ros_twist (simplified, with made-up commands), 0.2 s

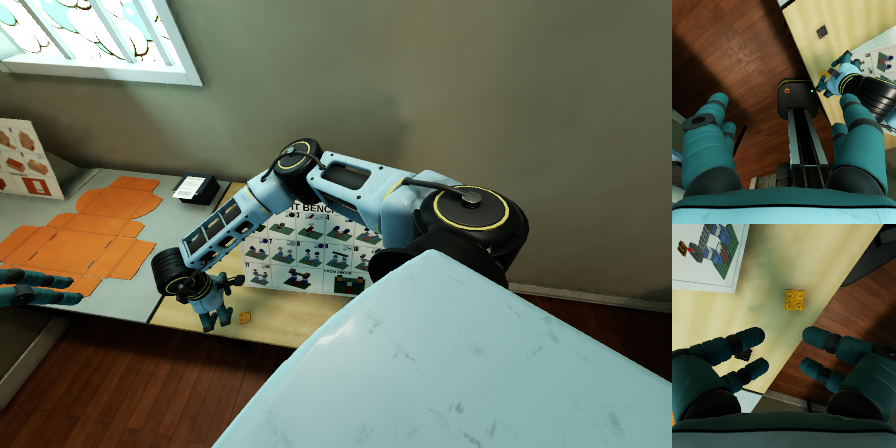R 440 -12 873, 0 0 -100, -84 54 0, 32, tips 18 -24 109, 19 24 109, -19 24 109, -19 -24 109. L 458 154 1182, 0 0 -100, 0 -100 0, 112, tips 19 66 131, 19 -66 131, -19 -66 131, -19 66 131. Base. Head -52 54. Camera 100 -57 1484, 36 -46 -81, -79 -62 0

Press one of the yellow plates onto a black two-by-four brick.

right_twist: {linear: {x: -0.037, y: 0.020, z: -0.135}, angular: {x: 0.00, y: 0.00, z: -0.16}}
right_gripper: {position: 0.032}
right_thumb: {thumb_x: 0.000, thumb_y: 0.000, thumb_z: 0.000}
right_index: {index_x: 0.000, index_y: 0.000, index_z: 0.000}
right_middle: {middle_x: 0.000, middle_y: 0.000, middle_z: 0.000}
right_ring: {ring_x: 0.000, ring_y: 0.000, ring_z: 0.000}
left_twist: {linear: {x: 0.000, y: 0.000, z: 0.000}, angular: {x: 0.00, y: 0.00, z: 0.00}}
left_gripper: {position: 0.112}
left_thumb: {thumb_x: 0.000, thumb_y: 0.000, thumb_z: 0.000}
left_index: {index_x: 0.000, index_y: 0.000, index_z: 0.000}
left_middle: {middle_x: 0.000, middle_y: 0.000, middle_z: 0.000}
left_ring: {ring_x: 0.000, ring_y: 0.000, ring_z: 0.000}
cmd_vel: {linear: {x: 0.000, y: 0.000}, angular: {z: 0.00}}
head: {pan: 0.00, tilt: 0.00}
